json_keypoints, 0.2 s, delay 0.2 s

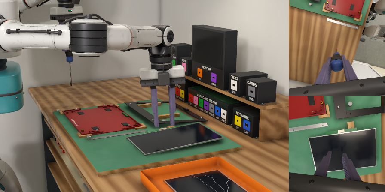R 535 -261 74, 4 -1 -100, 98 -20 4, 36. L 340 356 224, 0 0 -100, -88 -47 0, 31. Base. Camera 112 -1463 489, 28 93 -25, 96 -29 -2
{"right": {"points": [530.2, -260.3, 194.0, 507.5, -255.6, 72.9, 562.6, -267.0, 75.2]}, "left": {"points": [340.0, 356.4, 343.8, 317.1, 344.4, 223.9, 362.0, 368.6, 223.7]}, "base": [0.0, 0.0, 0.000]}

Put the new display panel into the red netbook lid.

{"right": {"points": [548.0, -180.0, 198.3, 526.5, -181.5, 76.9, 582.6, -177.4, 80.0]}, "left": {"points": [339.9, 356.7, 344.0, 330.6, 351.7, 224.0, 348.5, 361.4, 224.0]}}
